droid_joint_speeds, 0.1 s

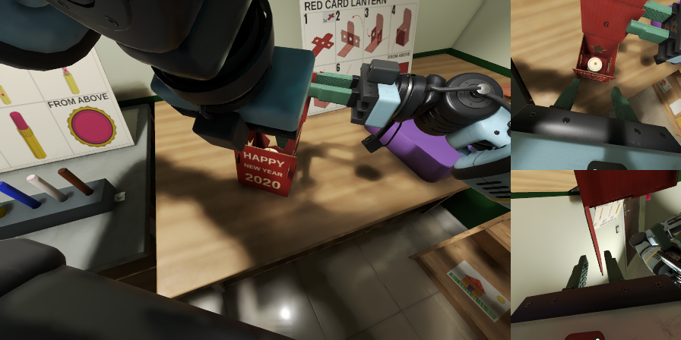R joints 107 38 -64 99 -39 33 -61, 567 4 988, 8 100 1, -100 8 -1, 31. L joints 156 28 -81 128 92 -95 96, 423 65 986, 53 -5 -85, -9 -100 1, 59. Torso joints 250. Base. Head 14 51. Camera 235 19 1144, 61 16 -77, 25 -97 0

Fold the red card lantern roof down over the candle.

[0.00, -0.01, 0.00, -0.01, 0.00, 0.00, 0.00, 1.00, 0.00, 0.01, 0.00, 0.01, -0.01, 0.00, 0.00, 0.83, 0.000, 0.000, 0.000, 0.00, 0.00, 0.00]
